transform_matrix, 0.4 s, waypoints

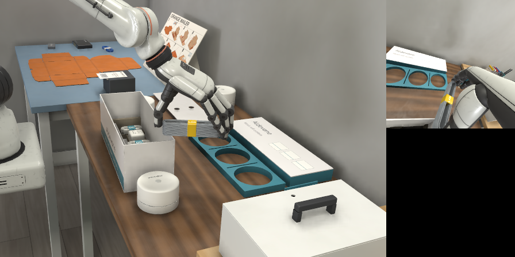R 545 -225 192, 6 11 -99, 89 -45 0, 136, tips 22 -19 171, 30 154 173, 6 152 175, -17 149 172, -39 144 147. Base. Camera 119 -1203 655, 37 84 -41, 92 -38 5
matrix: 0.447 0.892 0.057 0.545 0.886 -0.451 0.107 -0.225 0.121 0.003 -0.993 0.192; gripper: 0.136; thumb: 0.022 -0.019 0.171; index: 0.030 0.154 0.173; middle: 0.006 0.152 0.175; ring: -0.017 0.149 0.172; little: -0.039 0.144 0.147
base: 0.000 0.000 0.000

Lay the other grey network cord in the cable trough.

matrix: 0.092 0.996 0.009 0.527 0.984 -0.092 0.155 -0.165 0.155 -0.005 -0.988 0.191; thumb: 0.022 -0.016 0.172; index: 0.030 0.148 0.175; middle: 0.006 0.151 0.175; ring: -0.018 0.150 0.173; little: -0.040 0.147 0.146
